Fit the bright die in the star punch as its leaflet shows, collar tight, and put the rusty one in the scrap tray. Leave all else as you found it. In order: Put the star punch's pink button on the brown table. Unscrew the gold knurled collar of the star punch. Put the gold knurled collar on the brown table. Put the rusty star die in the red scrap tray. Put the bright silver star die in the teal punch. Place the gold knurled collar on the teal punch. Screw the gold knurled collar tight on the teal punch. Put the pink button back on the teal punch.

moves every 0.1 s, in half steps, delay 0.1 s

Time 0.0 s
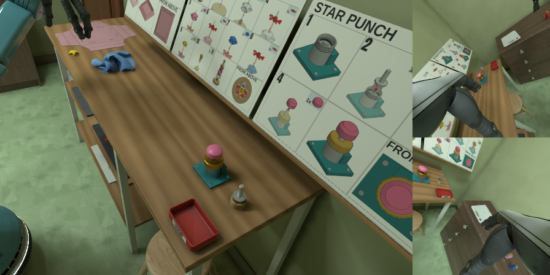C540 R404576316500600500587500452096t515488623i521606624m504606625e344566280 L420567428500600500413500549096t515512623i521394624m504394625e372569484

hold
B505501499
B517502495
B533503491
B545505488
B552506486
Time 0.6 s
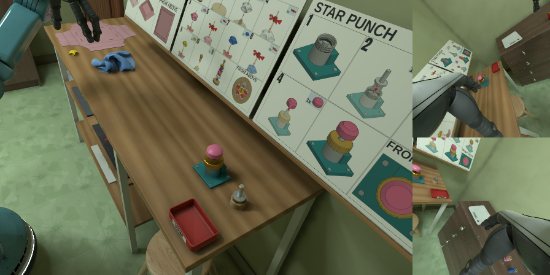C540 R411576310500600500587500450096t515488623i521606624m504606625e349566277 L430567421500600500414500550096t515512623i521394624m504394625e380569480

B552505485
B546504487
B534504491
B518503495
hold
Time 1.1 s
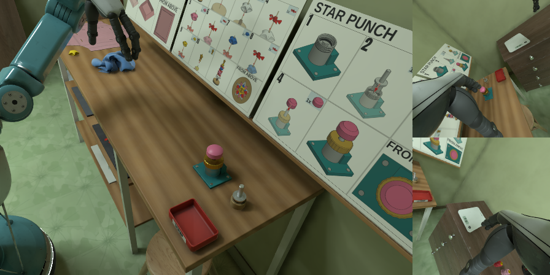C540 R431576295500600500584500446096t515488623i521606624m504606625e367566263 L454567405500600500416500554096t515512623i521394624m504394625e408569464

hold
hold
hold
hold
hold
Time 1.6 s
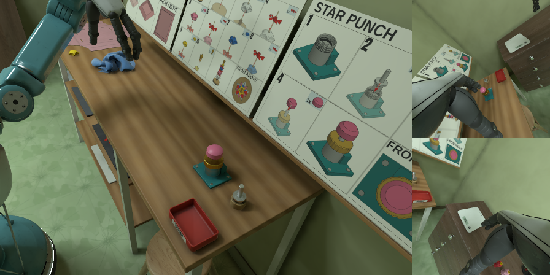C540 R430576295500600500584500446096t515488623i521606624m504606625e367566263 L453567405500600500416500554096t515512623i521394624m504394625e409569464

hold
hold
Li501500500m501500500
Li502500500
Lm502500500
Li502500500
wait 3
L513510496500498500500t500498501i500506501m500503500
L530520490500494500500t500492501i500511501m500508500
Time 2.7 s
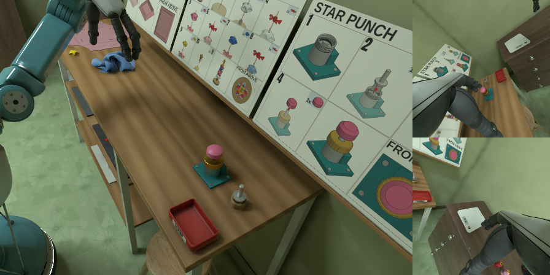C540 R430576295500600500584500446096t515488623i521606624m504606625e367566263 L454567405500600500416500554096t515512623i524395624m506394625e409569464

L551536486500488500500t500488501i500514501m500512500
L566546482500486500500t500487501i500512500m500512500
L576554477500484500500t500490501i500510500m500512500
L581556476500482500500t500495499i500504500m500511500
L583556476499482499500t500498498i500504500m500505500
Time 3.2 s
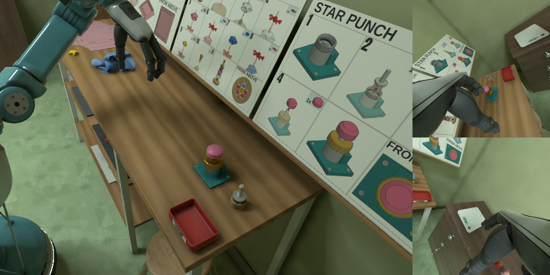C540 R430576295500600500584500446096t515488623i521606624m504606625e367566263 L467577401499600500411499545072t515497626i524412626m506408625e414570462

L583556476500482497500t500497499i500499500m501500500
L583558476500482497500t500494501i500506500m500505500
L582558475499482499500t500499500i500501500m500502500
L583556476499482499500t500497500
L583556476500482497500t500484499i499506500m500506499
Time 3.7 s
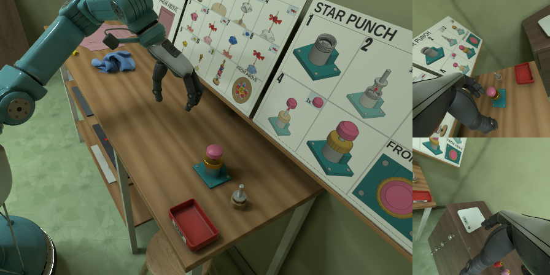C540 R430576295500600500584500446096t515488623i521606624m504606625e367566263 L491593394499600500404499529061t515493625i524417626m506416625e422567455

L582556475500482497500t500500499i500499500m500499500
L581554476499482499500t500501500m500499500
L569546479499486499500
L555536484500488497500
L537524489500492497500
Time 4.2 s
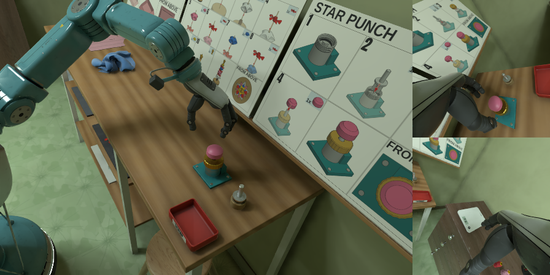C540 R430576295500600500584500446096t515488623i521606624m504606625e367566263 L511607388499600500401499514059t515490625i524416626m506416625e433564442

L521514493499496499500
L510506496499498499500
L504502499
hold
hold
hold
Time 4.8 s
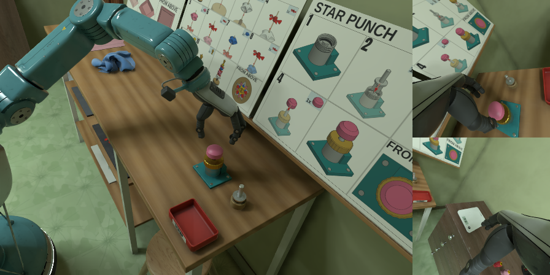C540 R430576295500600500584500446096t515488623i521606624m504606625e367566263 L516610386500600500401500511060t515491625i524416626m506416625e436565437

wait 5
L500512500t500496500i500504500m500504500
L499524499t500497500i500501500m500502500
L500538500t500499500i500501500
L500544500t500499500i500501500m500501500
L500542500t500495500i500503500m500503500
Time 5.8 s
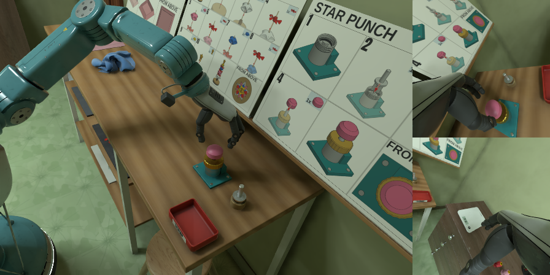C540 R430576295500600500584500446096t515488623i521606624m504606625e367566263 L516615386500600500401500511056t515488625i524417626m506418625e437566438

L499532499t500500499i500500499m500501500
L500516500t500495500i500502500m500503500
Lt500501500m500499500
L500500500i500501500
Lt500498500i500502500m500503500
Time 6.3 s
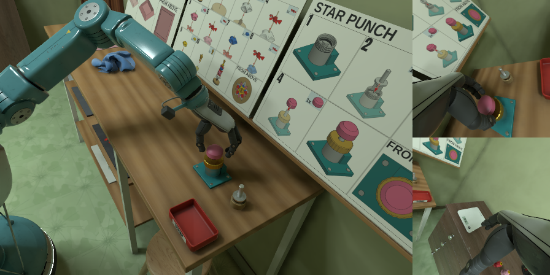C540 R430576295500600500584500446096t515488623i521606624m504606625e367566263 L516621386500600500401500511050t515485625i524420625m506420625e438568439

Lt500495500i500505500m500505500
Lt500495500
Lt500495500i500505500m500505500
Lt500496500i500505500m500505500
Lt500496500i500505500m500505500
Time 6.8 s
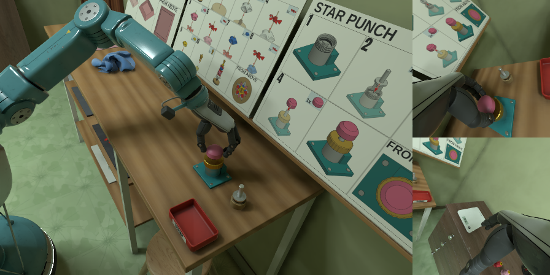C540 R430576295500600500584500446096t515488623i521606624m504606625e367566263 L515621386500600500401500511040t515480625i524425625m506426625e437568439

Lt500499500i500505500m500505500
Lt500498500i500501500m500501500
Lt500493498i500502499m500502499
Lt500488498i499503499m500503499
hold
Li499505499m500505498
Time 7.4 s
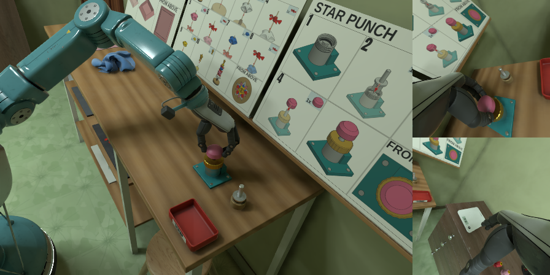C540 R430576295500600500584500446096t515488623i521606624m504606625e367566263 L515621386500600500401500511036t515479624i524428625m506428625e437568439

L500498500m500506498
L500484500
L500470500t501490498
L500470500
L500478500
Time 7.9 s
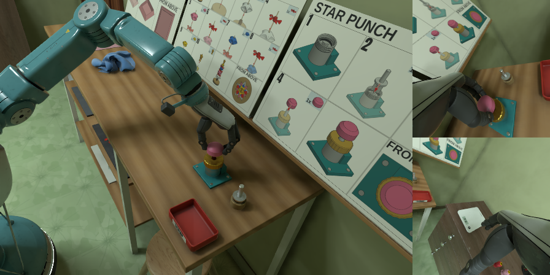C540 R430576295500600500584500446096t515488623i521606624m504606625e367566263 L515618386500600500401500511035t515478624i524428625m506428625e437567439

L501486499
L500492500
hold
hold
hold
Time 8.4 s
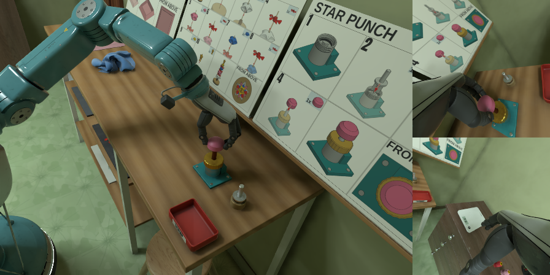C540 R430576295500600500584500446096t515488623i521606624m504606625e367566263 L515615386500600500401500511035t516478624i524428625m506428625e437566438

L489500492
L473500479
L455498463501498501500
L441502452
L434514445
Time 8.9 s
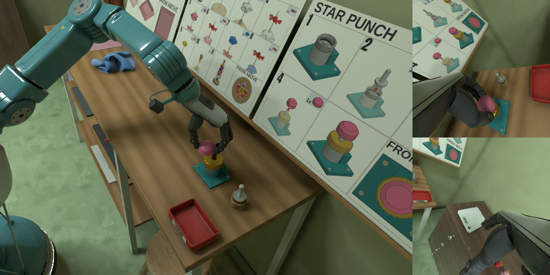C540 R430576295500600500584500446096t515488623i521606624m504606625e367566263 L509615381500600501401500510035t516478624i524428625m506428625e435564438

L435530449
L456558465
L479582484
L493588496
L497576500
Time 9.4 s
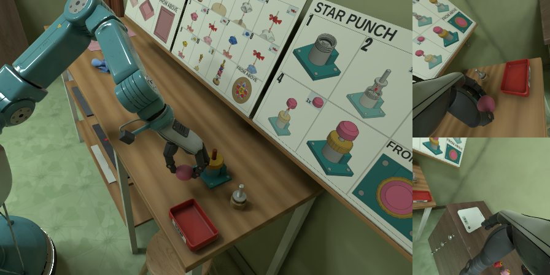C540 R430576295500600500584500446096t515488623i521606624m504606625e367566263 L497629372500600501400500510035t516478624i524428625m506428625e435561435

L500554500
L501538501t500493499i500504500m500504499
L500520500t500498500i500501500m500501500
Lt500501500i500499500m500499500
Lt500501500m500499500
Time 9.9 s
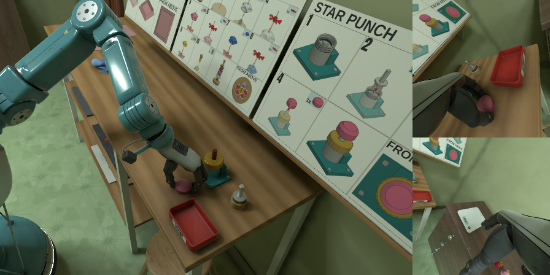C540 R430576295500600500584500446096t515488623i521606624m504606625e367566263 L497640372499600501400499510036t515479625i524428626m506428625e438565434

Lt500502500i500498500m500498500
Lt500502500i500497500m500497500
Lt500506500i500494500m500494500
Lt500506500i500494500m500494500
hold
hold
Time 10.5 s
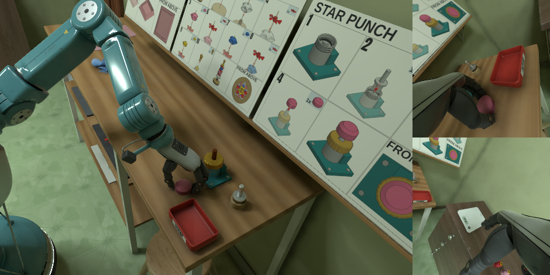C540 R430576295500600500584500446096t515488623i521606624m504606625e367566263 L497640372499600501401499510048t515485625i524422625m506422625e438565434

hold
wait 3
L500482500t500504500i500496500m500495500
L500460500t500505500i500495500e484482501
L500430500
L504412501m500498500
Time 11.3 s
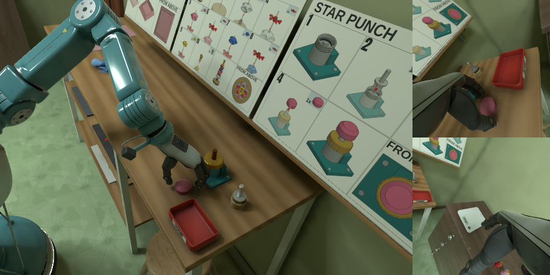C540 R430576295500600500584500446096t515488623i521606624m504606625e367566263 L497636372500600500401499510057t515489625i524417625m506417625e437563434

L516408513500506500500i500499500
L531420525500512500500
L552450541500524500500
L566480552500532500500
L568504554500534500500
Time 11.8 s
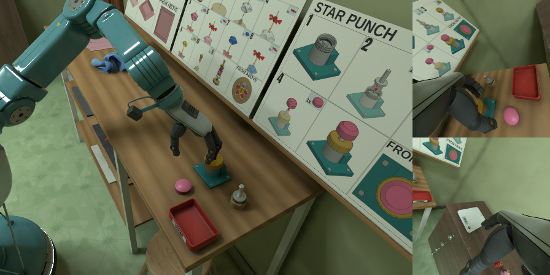C540 R430576295500600500584500446096t515488623i521606624m504606625e367566263 L503615376500600500402500519062t515491625i524415625m506415625e434563439

L558518547500530500500
L535540530501518499500
L517560514
L504560504
L500548500
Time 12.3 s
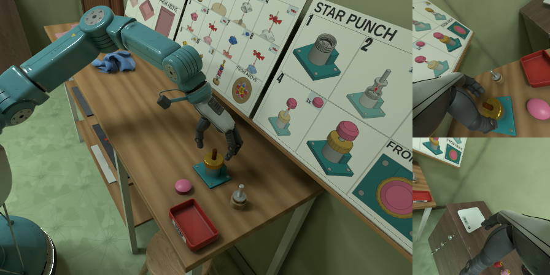C540 R430576295500600500584500446096t515488623i521606624m504606625e367566263 L515623386500600500408500539062t515491625i524415625m506415625e438573443

L499526499
L500510500
hold
Lt500498500i500503500m500503500
Lt500496500i500505500m500505500
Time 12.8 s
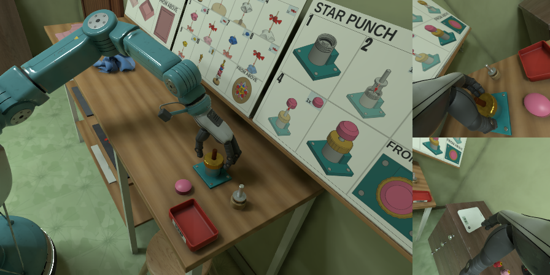C540 R430576295500600500584500446096t515488623i521606624m504606625e367566263 L516629386500600500408500539062t515491625i524415625m506415625e439575444

Lm500505500
Lt500496500i500505500m500505500
Lt500496500i500505500m500505500
Lt500496500i500505500m500505500
Lt500496500i500505500m500505500
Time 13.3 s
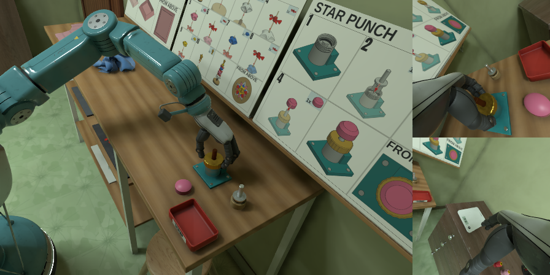C540 R430576295500600500584500446096t515488623i521606624m504606625e367566263 L516629386500600500408500539049t515486625i524422625m506422626e439575444

Lt500501500i500501500m500501500
Lt500491499i499504500m500504499
Lt501481496i499509498m500509497
Lt502473494i499513497m500513496
Li499513497
Lt501474494i498515497m500515496
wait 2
L500498500500462500500m499514496
L500498500500422500500
L499498501500406500500
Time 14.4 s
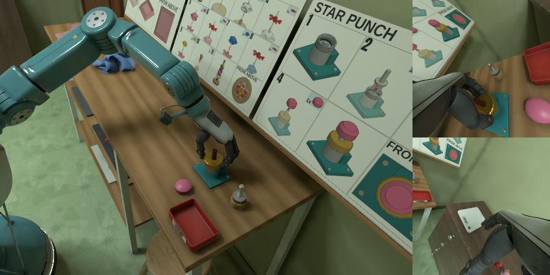C540 R430576295500600500584500446096t515488623i521606624m504606625e367566263 L516629386499600500402499522044t511483624i524425625m507424625e439573443

L500498503501402499500t508473494i498513498e514464426
L500498503501402499500e530496431
L500498503501408499500t505480496i499510498m500511497e535516439
L500500500501442499500t499493499i500504499m500503499
L500500500500478500500t496500500i500500499m500499500
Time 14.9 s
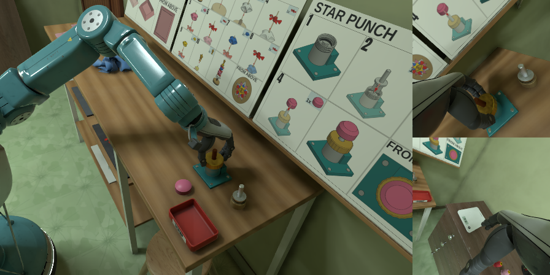C540 R430576295500600500584500446096t515488623i521606624m504606625e368566263 L516629386500600500418500443044t515484624i524425625m506425625e444567425

Lt496500500i500499500m500498500
Lt497501500i500498500m500498500
Lt498501499i500498500m500497500
Lt500505499i500494500m500494500
Lt502504500i499495500m500496500
Lt503502500
